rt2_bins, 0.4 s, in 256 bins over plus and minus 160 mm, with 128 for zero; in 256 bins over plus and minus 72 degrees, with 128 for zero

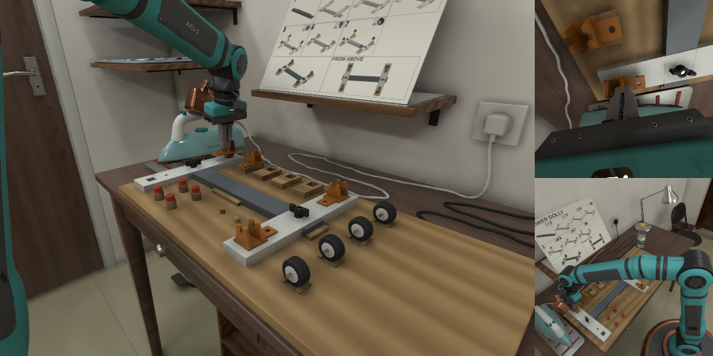R 498 525 840, -6 16 -98, -93 -37 0, 4. Camera 315 -322 1084, 32 87 -38, 94 -35 -2

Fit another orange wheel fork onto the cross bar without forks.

0 127 129 122 129 128 128 255
